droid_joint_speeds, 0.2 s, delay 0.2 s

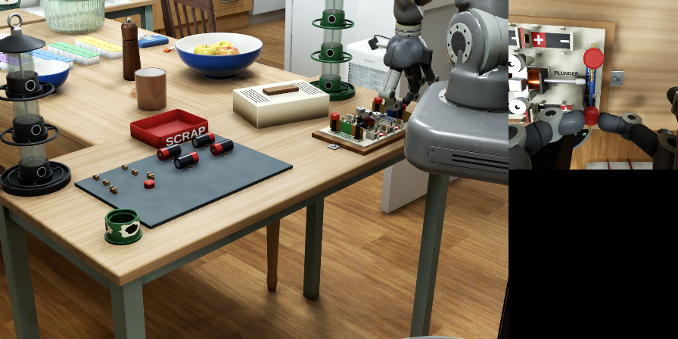R joints 48 25 -14 128 1 30 37, 260 -372 818, -1 -4 -100, -40 -92 5, 13, tips 0 -22 157, 30 98 175, 0 15 159, -30 98 175. Torso joints 701. Base. Camera -20 1280 1403, 34 -84 -42, -93 -37 1

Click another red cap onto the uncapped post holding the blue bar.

[0.02, 0.05, 0.02, -0.01, 0.03, -0.05, 0.00, 1.00, 0.000, 0.000, 0.000, 0.000, 0.005, -0.004, 0.000, 0.000, 0.000, 0.000, 0.005, -0.003, -0.001, 0.000, 0.000, 0.00]
